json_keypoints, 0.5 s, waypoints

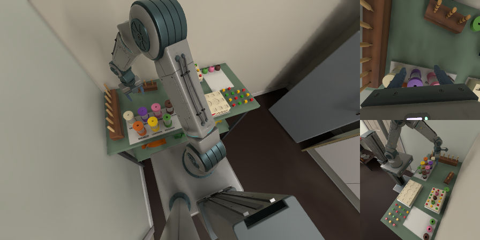R 532 206 158, 9 -2 -100, 31 -95 5, 74. Base. Camera -16 127 733, 45 -17 -88, -35 -94 0
{"arm": {"points": [520.6, 208.2, 277.6, 517.4, 250.3, 155.8, 546.1, 161.0, 160.4]}, "base": [0.0, 0.0, 0.000]}

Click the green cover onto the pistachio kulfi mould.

{"arm": {"points": [650.3, 73.3, 270.8, 687.8, 104.2, 151.5, 662.9, 13.8, 157.1]}, "base": [0.1, 0.0, 0.000]}
